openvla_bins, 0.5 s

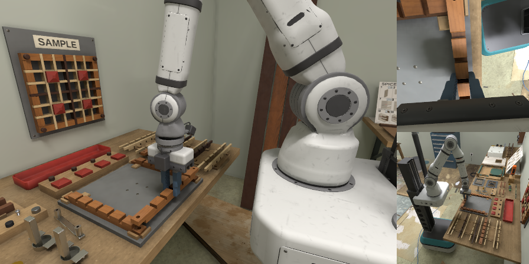R -71 152 550, -1 95 31, 88 16 -44, 21. Base. Camera 361, 1 -95 -31

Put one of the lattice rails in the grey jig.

129 137 132 128 128 128 1 128 128 128
